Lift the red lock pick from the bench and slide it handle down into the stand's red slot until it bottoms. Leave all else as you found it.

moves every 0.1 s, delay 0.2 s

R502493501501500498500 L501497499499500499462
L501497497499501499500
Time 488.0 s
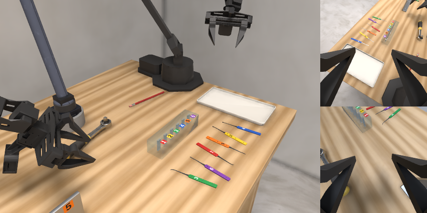C532 R464604364567568528536503407066 L556574458487562422401495512066

L502497495499504500500
L501499489500509501500
L500501483500515504500
L498504475500524504500
L496507467499532502500
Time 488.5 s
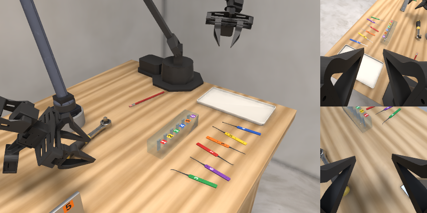C532 R464604364567568528536503407066 L556574456483562423402494517030

L494509462497540497500
L493510460494545493500
L493511461490549488500
L494511463486550485500
L494511464483550483500
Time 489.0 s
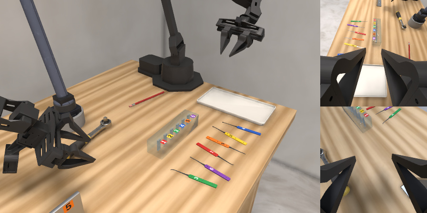C532 R464604364567568528536503407066 L553578444451561437419496559028

L494511465480550483500
L494511465478550483500
L493511465475550484500
L493511465473550485500
L493512465472550486500
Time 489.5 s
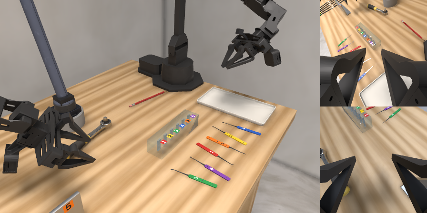C532 R464604364567568528536503407066 L551584431431562463476529593028

L494512466471550487500
L494512466470550488500
L494512467469550490500
L494512467468550492500
L494511467467550493500
